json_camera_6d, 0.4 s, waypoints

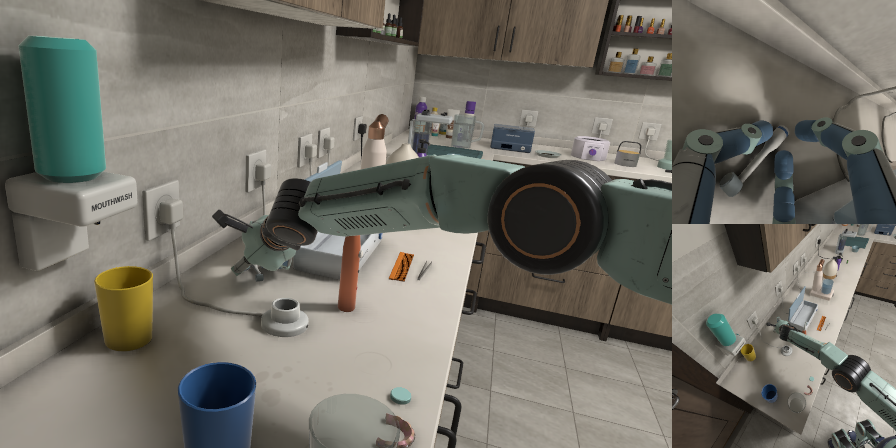R -152 64 917, -39 32 87, 67 -54 50, 25, tips 0 -20 146, 18 10 146, -18 10 146. Camera 1240, 7 -94 -33
{"arm": {"position": [-0.152, 0.064, 0.917], "rotation": [-0.629, -0.777, 0.006, 0.674, -0.542, 0.501], "gripper": 0.025, "thumb": [0.000, -0.020, 0.146], "index": [0.018, 0.010, 0.146], "middle": [-0.018, 0.010, 0.146]}}

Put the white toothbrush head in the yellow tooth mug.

{"arm": {"position": [-0.152, 0.064, 0.918], "rotation": [-0.629, -0.778, 0.002, 0.674, -0.543, 0.501], "gripper": 0.026, "thumb": [0.000, -0.022, 0.147], "index": [0.019, 0.011, 0.147], "middle": [-0.018, 0.010, 0.147]}}
